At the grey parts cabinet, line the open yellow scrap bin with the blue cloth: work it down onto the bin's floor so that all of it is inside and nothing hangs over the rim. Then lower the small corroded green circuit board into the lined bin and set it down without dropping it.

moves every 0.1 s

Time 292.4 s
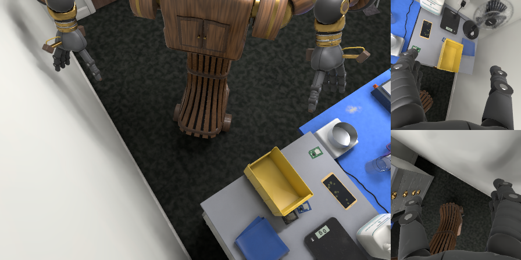C570 R400692378493591458409511539126t500425645i523574647m500574647r477574647e365665474 L589668340516574435430462439126t500576645i523426647m500426647r477426647e640627439

hold
R500502500e500502500 L500502500
R500507500e500507500 L500506500e500507500
R500513500e500513500 L500513500e500514500
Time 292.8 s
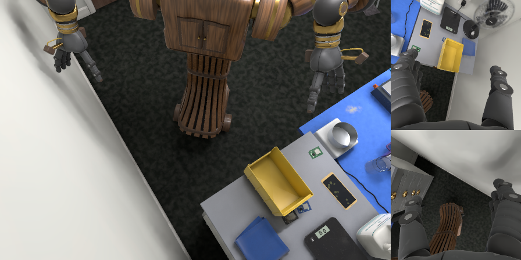C570 R400695378493591458409511539126t500425645i523574647m500574647r477574647e365666474 L589670340516574435430462439126t500576645i523426647m500426647r477426647e640628439

R500519501e498527496 L500519500e501520499
R500524501e495542490 L500524500e504526496
R500525500e496540491 L500525500e505528495
R499524500e498529496 L500524500e503525497
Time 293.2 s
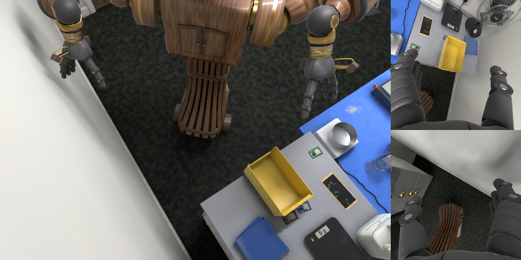C570 R400704377493591459409511539126t500425645i523574647m500574647r477574647e364681471 L589679340516574435430462439126t500576645i523426647m500426647r477426647e642639438

R500523501e500524499 L500523501e501522499
R500521502e500520501 L501521501e499520501
R500521501e500520501 L500520501e499520501
R500522501e500522500 L500521501e500521500
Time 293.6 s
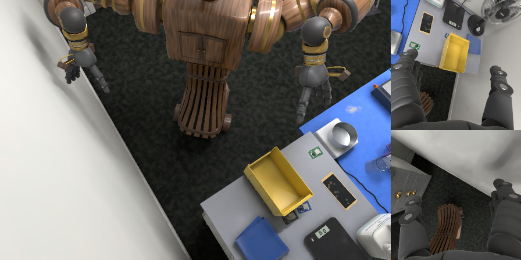C570 R400715378493591459409511539126t500425645i523574647m500574647r477574647e364691471 L589690340516574435430462439126t500576645i523426647m500426647r477426647e641649438

R500523500e500524499 L500522500e501523499
R500521500e500521500 L500522499e500522499
R500521501e500520501 L500521500e500521500
R500518501e502511505 L500518501e497517504
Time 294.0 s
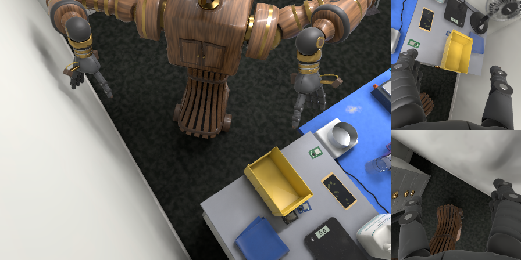C570 R400725377493591459409511539126t500425645i523574647m500574647r477574647e364701471 L589700340516574435430462439126t500576645i523426647m500426647r477426647e642659438

R500513501e506493513 L500513501e493510507
R499506501e505491509 L500506501e495505505
hold
hold
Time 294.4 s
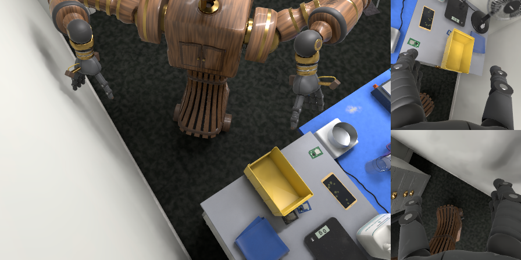C570 R400727378493591458409511539126t500425645i523574647m500574647r477574647e365699474 L590702340516574435430462439126t500576645i523426647m500426647r477426647e640662440

hold
hold
L499500494501504501500
L498501487501508501500t500499500
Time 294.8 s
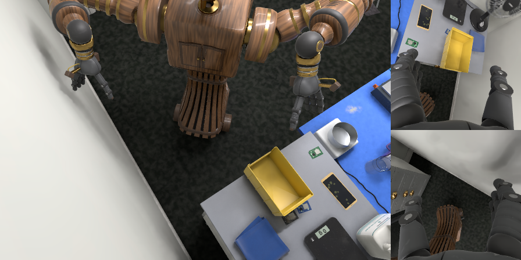C570 R400727378493591458409511539126t500425645i523574647m500574647r477574647e365700474 L589702338513575435428462442126t500576645i523426647m500426647r477426647e641663438

L499504477502514502500t500496502i500502501m500502501r500502501
L500506468502519503500t500498500i500502500m500502500r500502500
L502510463501521503500t500496502i500502501m500502501r500502501
L504513463500521502500t500492502i500504501m500504501r500504501
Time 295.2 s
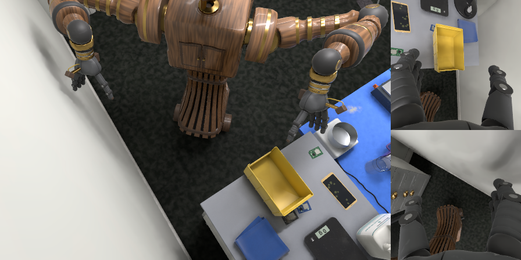C570 R400727377493591458409511539126t500425645i523574647m500574647r477574647e365700474 L589706324491577437416460464126t500573646i523428647m500428647r477428647e651682422

L504514467499519501500t500499500i500501500m500501500r500501500
L504513473498515499500t500494502i500504501m500504501r500504501
L503513476498513499500t500503498i500500499m500500499r500500499
L502514476498512499500t500498500i500501500m500501500r500501500e499520486
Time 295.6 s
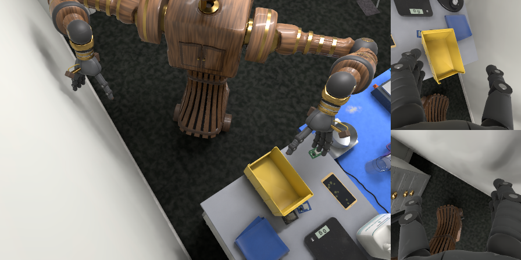C570 R400727378493591459409511539126t500425645i523574647m500574647r477574647e365700474 L590712312476576439410460485120t500569647i523431648m500431648r477431648e654706406

Re500500500 L503518475497512499500t500502499i500499499m500499499r500499499e499509494
L504521475497512498500t500493502i500504501m500504501r500504501e500499499
Re500498501 L504522476497512498500t500501500i500499500m500499500r500499500e499476507
L502520477497511498500t500494501i500503501m500503501r500503501e495451511
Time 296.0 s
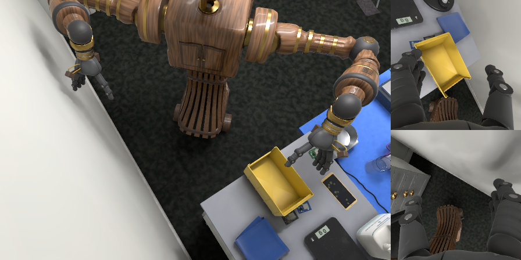C570 R400727377493591459409511539126t500425645i523574647m500574647r477574647e365700474 L592722301467574442408462504118t500567647i523432648m500432648r477432648e654704406

L500519478496510497500t500502498i500499499m500499499r500499499
L498519477496510497500t500504498i500498499m500498499r500498499
L497521475496510497500t500503498i500498499m500498499r500498499
L497524472496511496500t500493501i500504501m500504501r500504501
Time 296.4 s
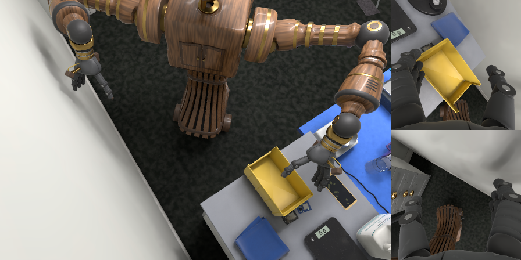C570 R400727378493591458409511539126t500425645i523574647m500574647r477574647e365700474 L591731290461573443408467521120t500569646i523431647m500431647r477431647e647682404

L496524471496511495500t500498499i500504500m500504500r500504500
L494522472496510494500
L492520473496509494500t500499500i500499500m500499500r500499500
L491519473496509495500t500492502i500502501m500502501r500502501
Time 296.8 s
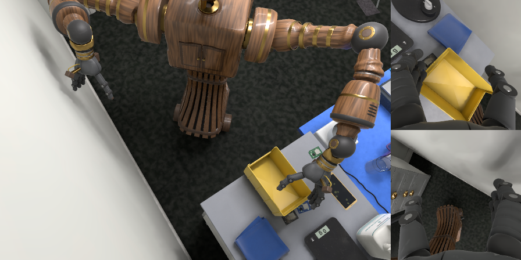C570 R400727378493591458409511539126t500425645i523574647m500574647r477574647e365700474 L588741278459573446410477537114t500566646i523434647m500434647r477434647e633667389

L491518472497509494500t500500501i500500499m500500499r500500499
L490518471497510494500t500492502i500506501m500506501r500506501
L488518469497511493500t500501498i500501499m500501499r500501499
L485519464497512492500t500502499i500499500m500499500r500499500
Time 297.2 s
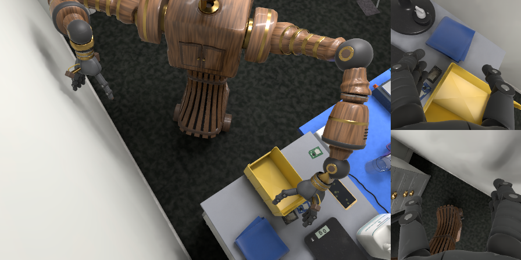C570 R400727378493591458409511539126t500425645i523574647m500574647r477574647e365700474 L584750265458576450415488552105t500561647i523437648m500437648r477437647e616665372

L483519462497513491500t500497500i500501500m500501500r500501500
L487514474497510494500t500500498i500503499m500503499r500503499
L494505490498504498500i500503499m500503499r500503499
L499499500t500502498i500499499m500499499r500499499
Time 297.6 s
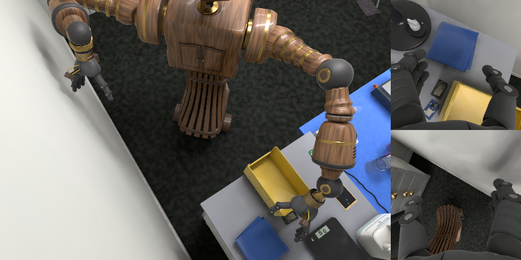C570 R400728377493591459409511539126t500425645i523574647m500574647r477574647e365700474 L580755255458577452421495562103t500561645i523440647m500440647r477440647e602670359

Lt500492501i500503501m500503501r500503501
L500498502t500501500i500501500m500501500r500501500
R499501499 Lt500495502i500505501m500505501r500505501
R499501498 L498501499t500503499i500500499m500500499r500500499
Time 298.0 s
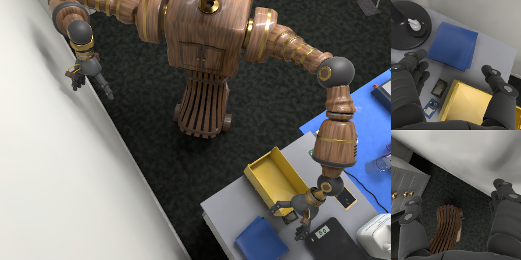C570 R400728377493591459409511539126t500425645i523574647m500574647r477574647e365701473 L580755256458577452421495561099t500559646i523442647m500442647r477442647e603670360

L500499501
L505496503t500503499
L509494504i500499500m500499500r500499500
L513492506
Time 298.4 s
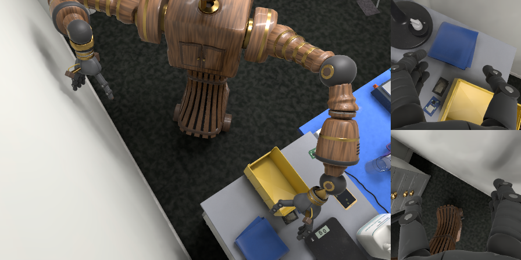C570 R400727378493591458409511539126t500425645i523574647m500574647r477574647e365701473 L582753257458577452421496562103t500561645i523440646m500440646r477440646e604669361

L516491507500500501500
L519489509
L521487511500500501500
L523486514500500501500
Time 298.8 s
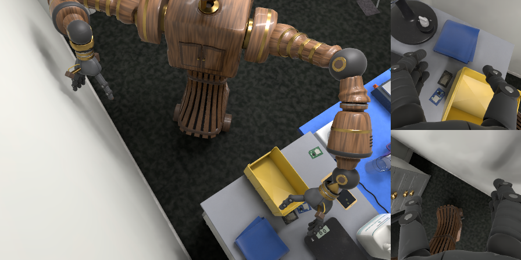C570 R400727377493591459409511539126t500425645i523574647m500574647r477574647e365700474 L589749260457576452421495562103t500561645i523440647m500440647r477440647e612668366

L525487516500500501500
L525488517500500502500
L525489518500501502500
L525491520500501502500
